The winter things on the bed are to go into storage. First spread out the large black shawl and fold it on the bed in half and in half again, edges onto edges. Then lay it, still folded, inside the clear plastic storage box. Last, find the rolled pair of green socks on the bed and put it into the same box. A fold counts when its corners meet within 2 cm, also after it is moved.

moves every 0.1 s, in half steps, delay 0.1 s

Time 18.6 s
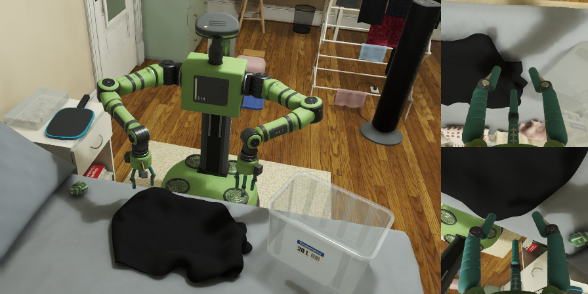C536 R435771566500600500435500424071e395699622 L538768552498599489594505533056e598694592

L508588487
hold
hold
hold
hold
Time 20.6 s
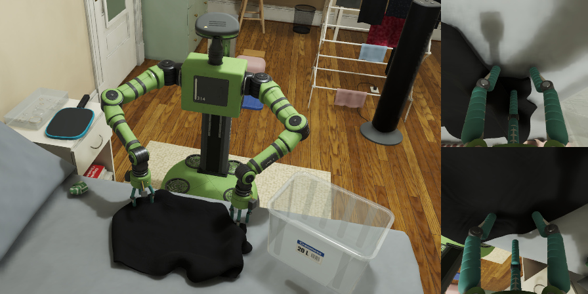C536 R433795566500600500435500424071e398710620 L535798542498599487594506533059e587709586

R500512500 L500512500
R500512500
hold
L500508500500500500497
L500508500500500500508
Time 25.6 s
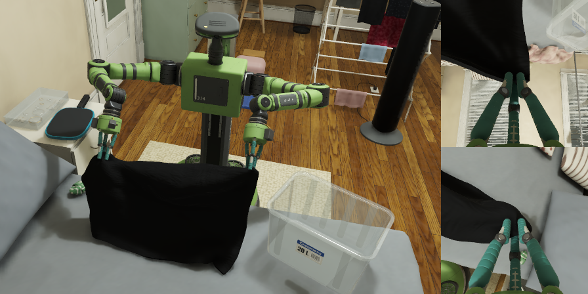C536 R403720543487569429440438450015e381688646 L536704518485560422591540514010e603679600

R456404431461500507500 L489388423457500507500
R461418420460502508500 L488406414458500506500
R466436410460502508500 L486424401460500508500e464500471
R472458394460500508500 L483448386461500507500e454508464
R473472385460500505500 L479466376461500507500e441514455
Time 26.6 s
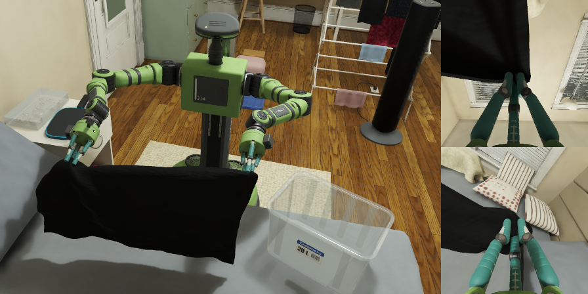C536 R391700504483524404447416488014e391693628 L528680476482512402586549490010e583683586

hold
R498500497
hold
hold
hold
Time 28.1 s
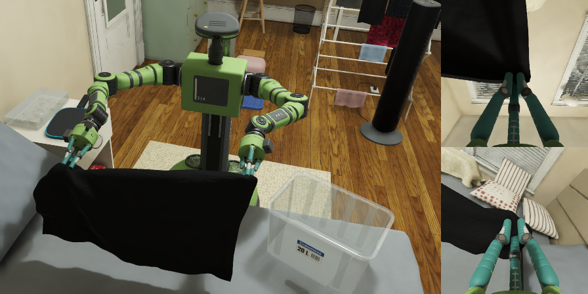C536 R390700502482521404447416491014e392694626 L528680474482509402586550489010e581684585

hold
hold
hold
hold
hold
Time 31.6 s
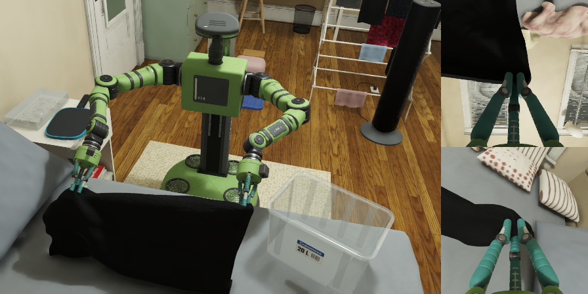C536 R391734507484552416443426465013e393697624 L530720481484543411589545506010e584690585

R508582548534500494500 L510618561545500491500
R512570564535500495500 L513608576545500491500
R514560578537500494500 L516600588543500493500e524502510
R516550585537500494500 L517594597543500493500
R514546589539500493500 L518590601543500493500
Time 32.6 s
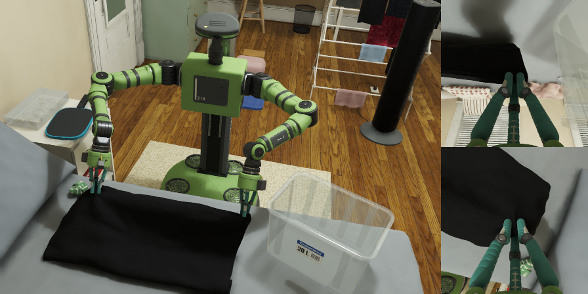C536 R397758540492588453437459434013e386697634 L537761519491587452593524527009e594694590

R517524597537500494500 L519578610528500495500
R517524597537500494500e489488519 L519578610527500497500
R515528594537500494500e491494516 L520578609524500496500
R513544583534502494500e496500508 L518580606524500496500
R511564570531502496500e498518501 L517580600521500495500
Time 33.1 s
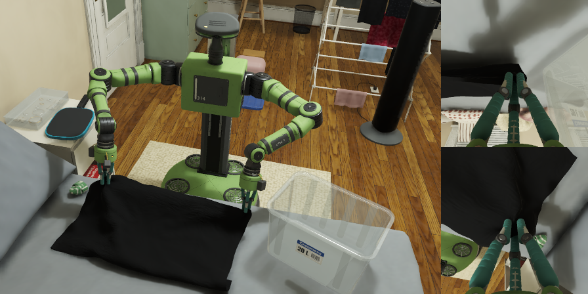C536 R401765560496597478436480426013e383696638 L541778543494595469594516531009e600699594

R509588552527500497500e504528488 L515580591521500495500
R506604534522500497500e513538477 L515574579518500498500
R502608518517500496500e517540472 L514566563515500497500
R502602506511500498500 L509554549513500498500
R499580498506500498500 L505538533
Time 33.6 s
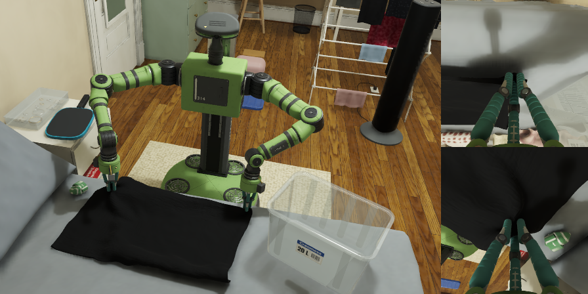C536 R402785567499600493435494424013e386703634 L544793559497598481594510533009e602705596

R499556496 L503526522506500498500
R499532498503500501500
L504512509
L503510508506500498500
hold
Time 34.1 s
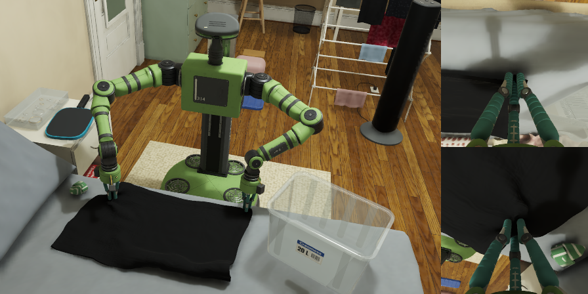C536 R402793567499600494435495424013e387707632 L544795561496598482594509533010e603706596

hold
hold
R499502498501500502522
hold
hold
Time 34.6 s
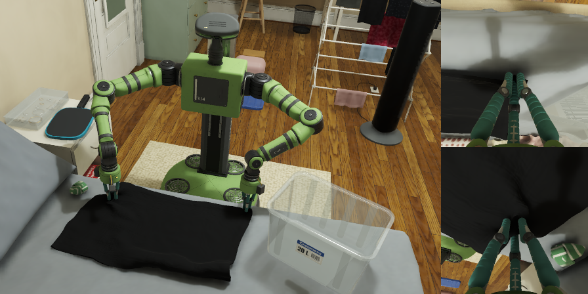C536 R402793567499600495435495424033e388707632 L544795561497598483594509533010e602706596

hold
R502500499500500500535
hold
hold
hold
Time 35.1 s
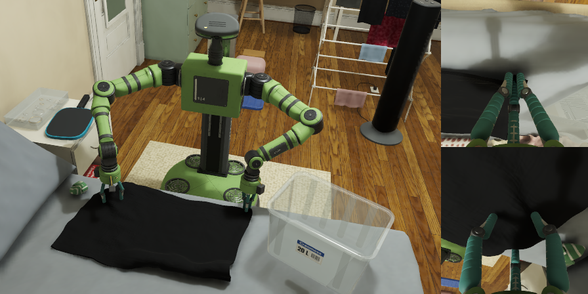C536 R402793567499600495435495424070e388707632 L544795561497598483594509533010e602706596

R500494500
R503466501502498499500
R507436503502494499500
R514426507502484499500
R521438513503476501500
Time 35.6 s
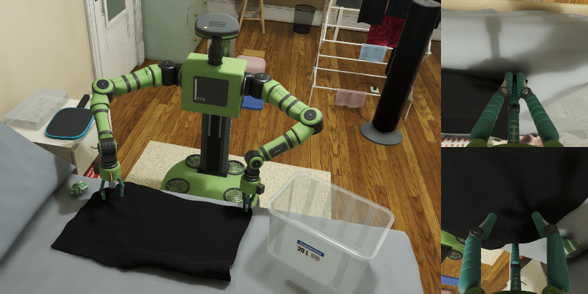C536 R403785567499600495438496422070e386704633 L544795561497598483594509533010e602706596

R530462516503468501500
R534476515503462501500
R537484519503458501500
R538484520503458501500
R539486519503458501500
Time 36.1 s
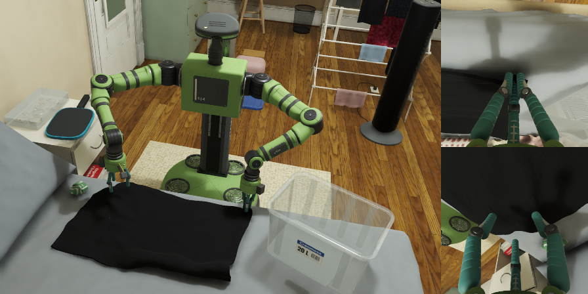C536 R410779571500600497461497408070e385701635 L544795561497598483594509533010e602706596

R539486519503458501500
R539488519503456501500e504488495
R538486520503456501500
R537488519503458501500
R534488518503462501500
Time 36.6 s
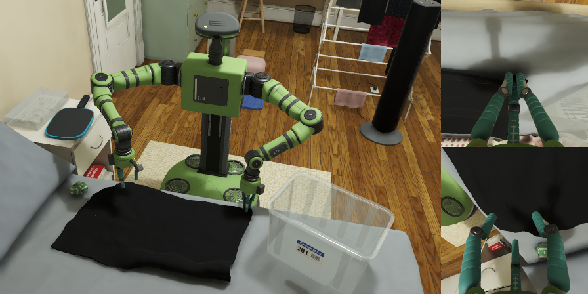C536 R418776575500600498492498400070e385699635 L544795561497598483594509533010e602706596

R528490513503470501500
R521492510503478501500
R511496505503488501500
hold
hold
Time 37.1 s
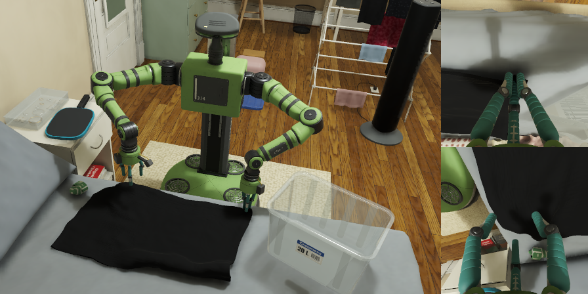C536 R422774577500600500508500400070e386698634 L544795561497598483594509533010e602706596

R502500499
hold
R499504503500498500500
R491528523496490498500
R482554548492482498500
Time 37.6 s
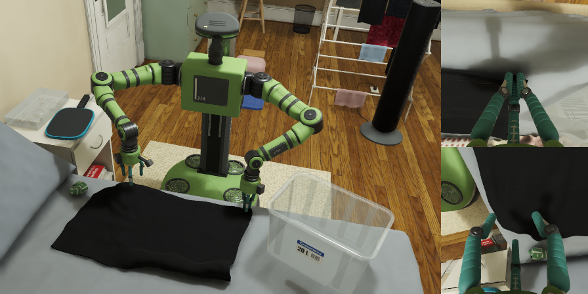C536 R422775578500600499510499400070e385698635 L544795561497598483594509533010e602706596

R475576567489476498500
R476578572486474497500
R479576565488476496500
R482570553491480497500
R487562535494486499500
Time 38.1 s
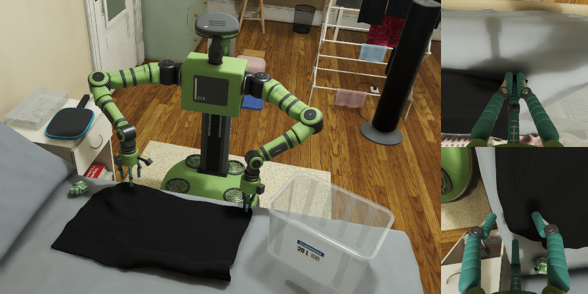C536 R417791592503600491526491404070e379705649 L544795561497598483594509533010e602706596

R493552519496492501500
R497538509
R499526503500500500489
R502512496499500498500
R502502489496500498480
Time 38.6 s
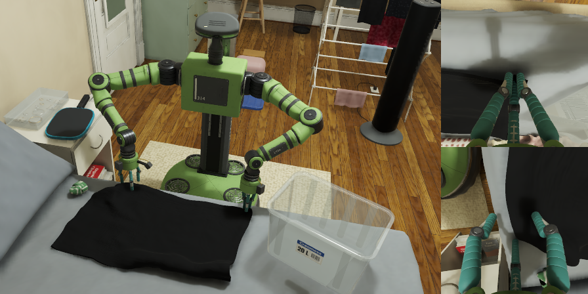C536 R416798594503599489529489405061e379707650 L544795561497598483594509533010e602706596

R507502486495498496500
R508504483493498497490
R508504480492498496490e501496494
R510504479489500495490
R510504476486500493490
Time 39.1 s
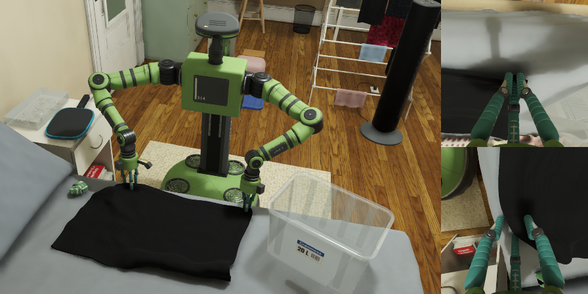C536 R417798592504599485530484406035e379707649 L544795561497598483594509533009e602706596

R508504480483500492490
R507506478480498492490
R504506478477498491490
R503506483481500493490 L503510505
R502506489488500496491
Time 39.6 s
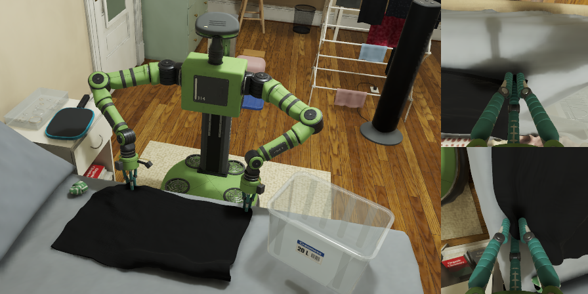C536 R418798589509596473529471409017e378708653 L544795561496598483594509533010e602706596

R502506492494500499492
R501506494497500499492
R501506497500500500492
R501506497500500500492
hold
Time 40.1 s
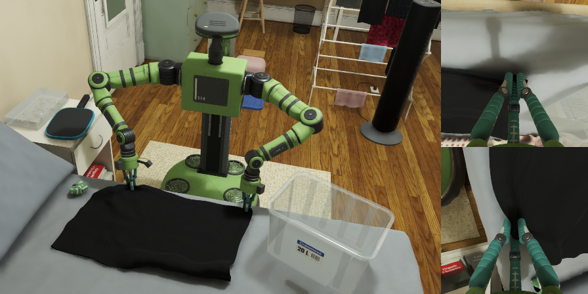C536 R418798589509595471529469409015e378708654 L544795561496598483594509533009e602706596

hold
R499484503506514501500 L504490509502500499500
R501464509513528501500 L504470517
R501442516518540502500 L503452519499500498500
R502434521521542503500 L502442518496500501500e520470515
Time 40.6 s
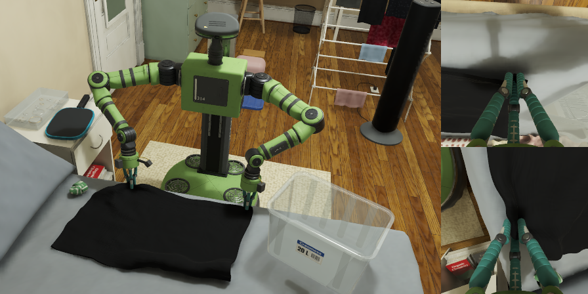C536 R418793590506597475517474405014e377707654 L545792563497599483594509533009e604704597

R500434522521542503500 L503438515
R501434519521542503500 L503438515494500502500
R502434518517544500500 L503432515494500502500
R503434515512544499500 L503426519491500501500
R502436513503546498500 L505418521491500501500
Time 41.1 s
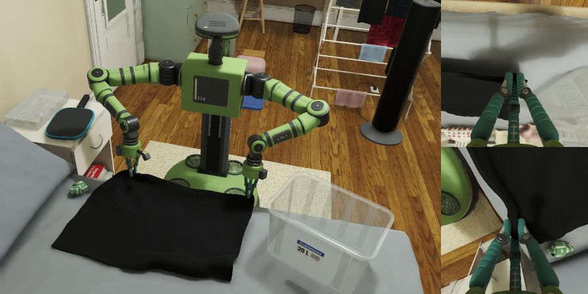C536 R419779594499599487487487402014e377702653 L545778567496598478594511532009e610699602

R499436510497546495500 L503412522489500502500
R499436510492546496500e491480526 L505408521489500502500
R501436509491546494500 L503406522488500501500
R501436509489544495500 L505404521488500501500
R501434509489542495500 L503404519488500501500
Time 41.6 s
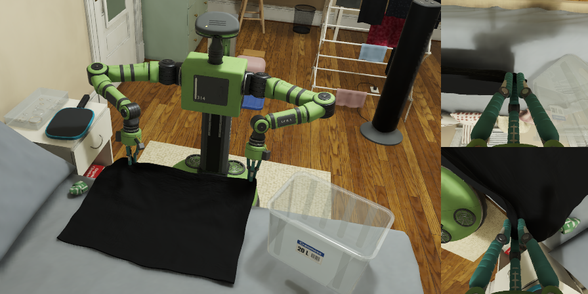C536 R419765596498598483455483412013e376698659 L546758572494595471594515531009e615693609

R501428509491536497500 L504396517487500502500
R501422509492526498500 L503388512487500502500
R499418510493516500500 L503384508487500502500
R499420510493508500500 L502386503488498501500e505460518
R500432507494504502500e499482513 L501406502491498501500
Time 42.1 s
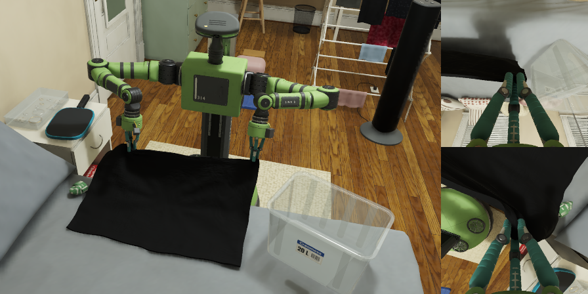C536 R420748598496597477440479423013e375695663 L547735574493592462594520529009e618687614

R499450506496502501500 L501430502493498500500
R499470503 L500460500496500501500
hold
hold
hold
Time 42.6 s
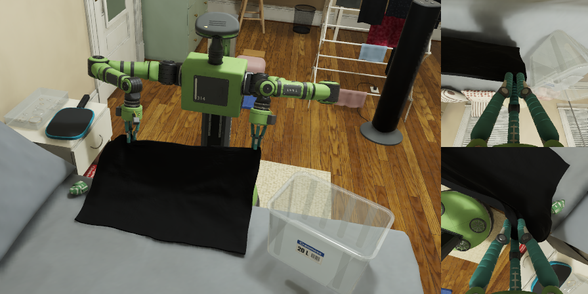C536 R420741599496597475440477423013e375693664 L546725575492591459593521528009e618683616

hold
hold
hold
hold
hold
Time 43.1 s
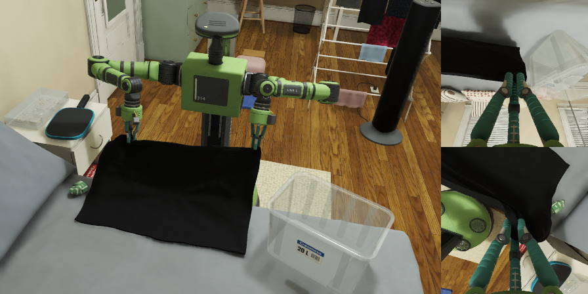C536 R420741599496597475440477423013e375693664 L546725575492591459593521528009e618683616

R499486498 L502480499
R499470498 L502460499
R499456498 L502442499
R498456501 L502442499
R499468498 L501460497
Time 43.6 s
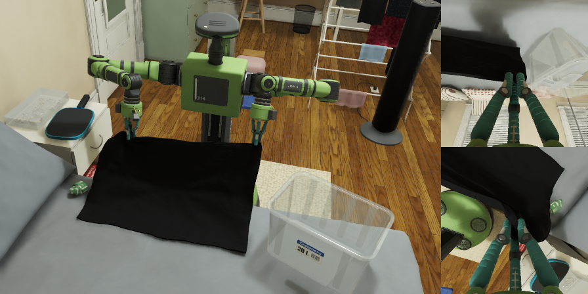C536 R420735598496597475440477423013e376692664 L547717575492591459593521528009e617681616

R497484499 L501478497
hold
hold
hold
hold
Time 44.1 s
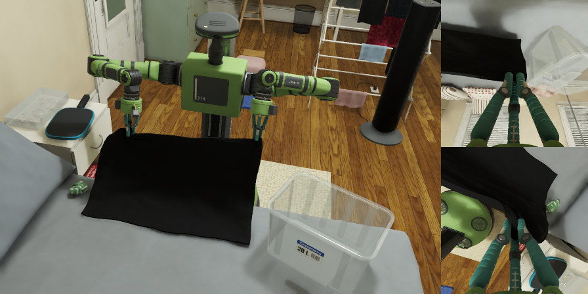C536 R420733599496597475440477423013e376691664 L546715575492591459594521528009e617680616

hold
hold
hold
hold
hold
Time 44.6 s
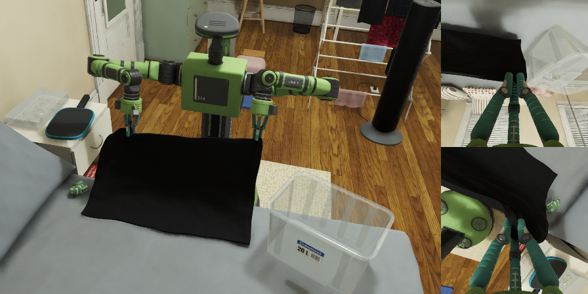C536 R420733598496597475440477423013e376691664 L546714575492591459594521528009e617679616

hold
hold
R498526487503502501500 L503542483502498499500
R497550473507502500500 L505582472504498499500
R497572463510500501500 L508618461506498498500
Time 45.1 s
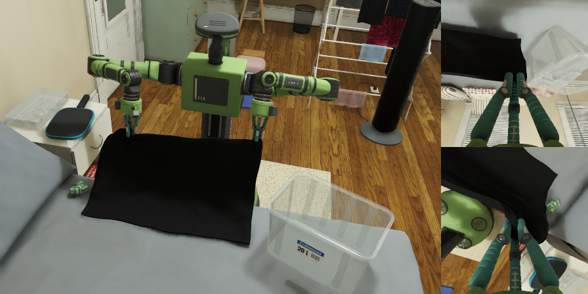C536 R420736597496597476440479423013e376691662 L547719573492591459593521529009e617681615

R496576459510500501500 L508628458506500498500
R496576462509500499500 L508628458506500498500e497536485
R494576463509500499500e509512460 L508626461506500498500
R493580461509498499500e511510459 L507624457508498497500
R493584457508494502500 L505624453508500497500
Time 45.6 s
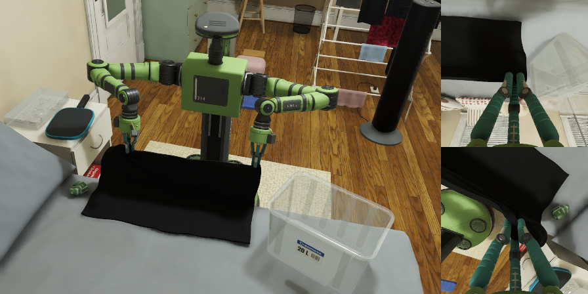C536 R419752589497599483440485421013e377694653 L548746565493593465594518530009e616689611

R491590451507486503500 L502622446511500498500
R488594446505478504500 L499620441511500498500
R488598443503470505500 L495614436511498498500
R486602444502466506500 L493612432509498496500
R488598450500464507500 L494606430509498496500
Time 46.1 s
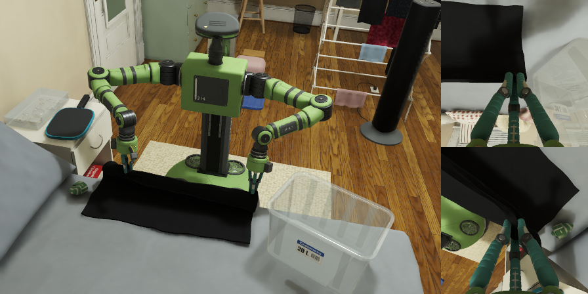C536 R418771578498599487453487413013e381699643 L546770552494596472594515531009e609696601

R488594457500464507500 L492600428509500496500e437530441
R490586468499466506500 L492590431508500497500
R493576476501470504500 L493578435508500497500
R494560484501476504500 L494562448506500498500
R495544489501482504500e512512482 L498546461
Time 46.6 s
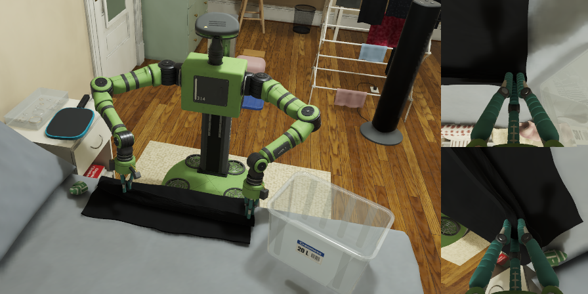C536 R416787570498599486474486404013e385706635 L544787538496598479594511532009e596703591

R497528495 L500528478502500499500
hold
L503508498
hold
hold
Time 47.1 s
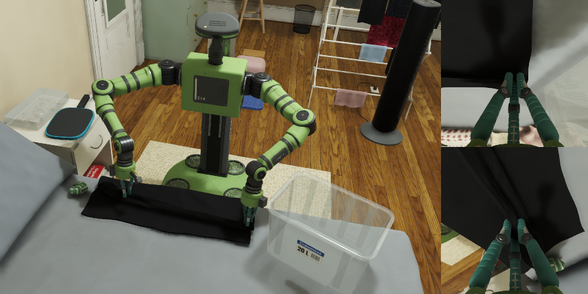C536 R416790570498599486477486404013e386707634 L543790536496598479594511532009e593704589

R494508492 L500510483
R492512481 L498514468
R490516471 L494516456
R489518469 L493518454
R489516469 L493518454
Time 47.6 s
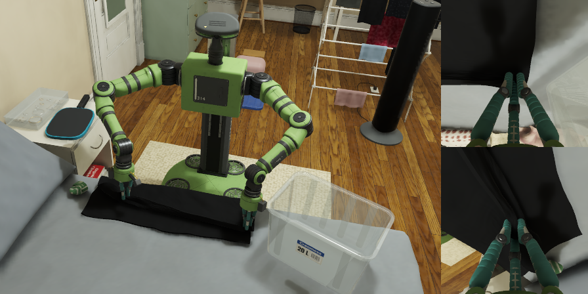C536 R415792566498599486477486404013e388708631 L542792530496598480594511532009e589706587

R488516472 L494516456
R491512480 L498512468
L500510483
hold
hold
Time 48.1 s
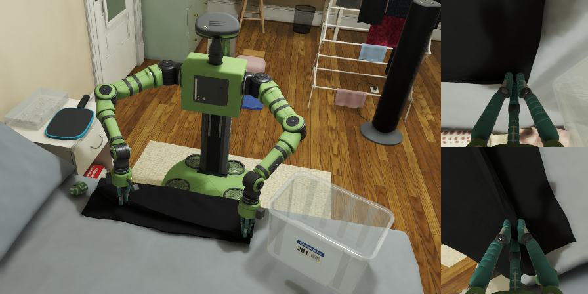C536 R414793562498599486478486404013e390709629 L540794524495598480594511532009e584709585

hold
R496506501501498502512 L506506498499500498516
hold
L504504499
hold
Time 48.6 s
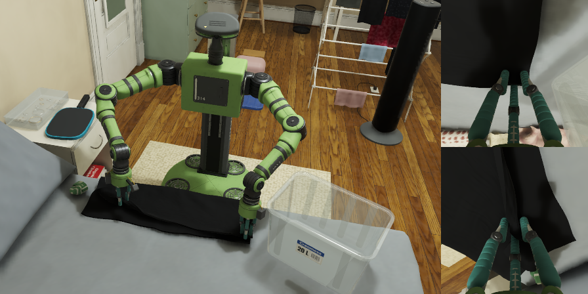C536 R413794562497599487478486403025e390709629 L541794524496598479594511532025e584709585

R501502502500498500525 L498502501500500500525
hold
hold
hold
R499494498 L501494502
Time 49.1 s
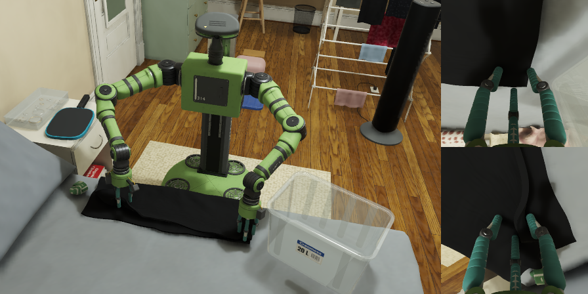C536 R413794562498599487479486403050e390709629 L541794524496598479594511532050e584709585

R497462499500502500500 L502462511502500499500
R492426496500504500507 L507426524502502499500e534452511
R483410490500510500500 L512406550503506498500e552438520
R469418482503518498518 L521412575508510497500
R451444470505528497500 L527430598512512497500
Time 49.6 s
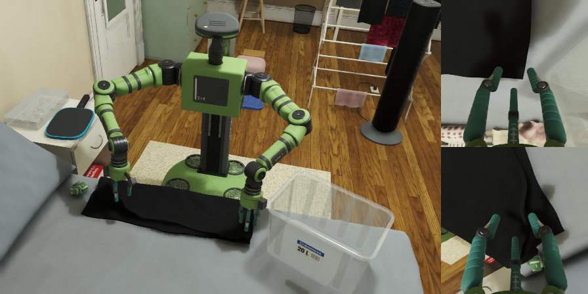C536 R411781561497599487474487404067e388704630 L543781531496598481595509530050e591700588

R434462460507534496516 L530440610514514496500
R427476455507538496500 L532444619514516496500
R424480455506540494516 L531446621514518496500e567472556
R427482455506542494500 L531448621517518496500e563474559
R430484458505538497507 L533450620517518496500
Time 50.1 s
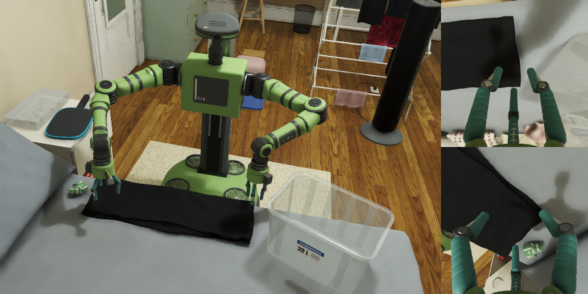C536 R396775552499600493448493415096e393703624 L549768555498599490598504519050e607694599

R445486465503532498500 L532450616517516496500
R459490475503522501500 L529454608514516496500
R477494487502514499500 L523462588512512497500
R488498493 L516472566508510497500
L511484538506506498500
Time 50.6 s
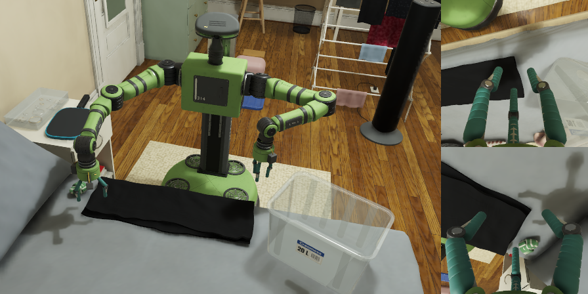C536 R388773547500600495435496424100e400704618 L555759576500600498600500509050e616693610

hold
hold
hold
hold
R482534519502500496478
